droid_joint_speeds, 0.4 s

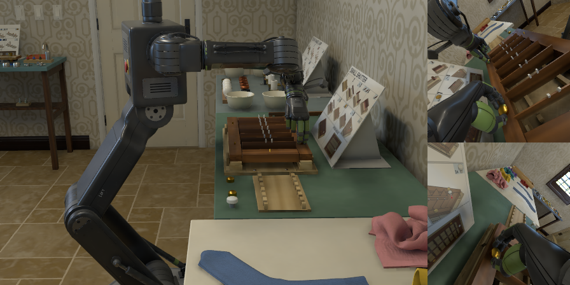R joints 90 12 -112 78 -93 106 -11, 481 -138 68, -1 -2 -100, -23 -97 2, 18, tips 13 28 124, 24 62 126, 6 61 125, -10 43 56, -22 42 51. L joints 71 25 -74 56 109 -77 -79, 550 108 68, -1 -2 -100, 23 97 -2, 18, tips 16 -29 124, 24 -64 126, 6 -60 124, -10 -43 56, -22 -42 51. Torso joints 430. Base. Camera -208 -1700 588, 23 93 -30, 97 -25 -2

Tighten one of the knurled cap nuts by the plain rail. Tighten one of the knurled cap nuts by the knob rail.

[0.22, 0.20, -0.24, 0.78, -0.67, -0.41, -0.80, 0.71, 0.004, -0.010, 0.000, 0.000, 0.012, 0.000, 0.000, 0.013, 0.000, 0.001, -0.001, 0.006, -0.001, -0.003, 0.007, -0.06, 0.51, -0.16, 1.00, -0.64, 1.00, 1.95, 0.73, -0.001, 0.010, 0.001, -0.001, -0.010, 0.000, 0.000, -0.011, 0.000, 0.000, 0.003, 0.005, -0.001, 0.003, 0.003, 0.010, 0.000, 0.000, 0.000]
